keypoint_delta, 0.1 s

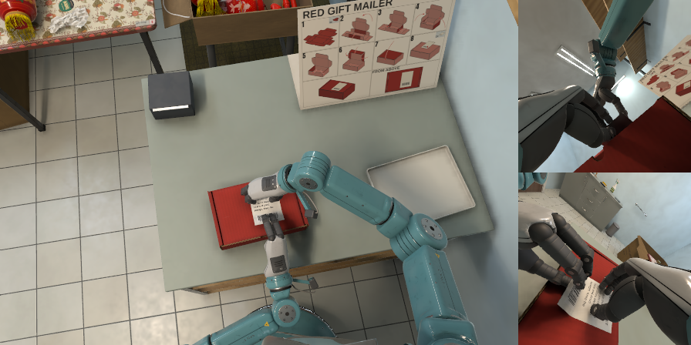R 11 1068 268, -1 100 1, -100 -1 1, 31, tips 15 24 125, 21 71 125, 4 70 125. L 28 1057 212, -22 42 88, 10 91 -41, 5, tips 15 -33 123, 20 -54 124, 3 -52 124. Base. Camera 1952, 0 95 30, 100 0 0

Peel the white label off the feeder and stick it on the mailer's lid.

R502510500504500499495500499t498498500i500500501m499503501 L500499499501506497499495502t499502500i500494501m500492501 B500500500
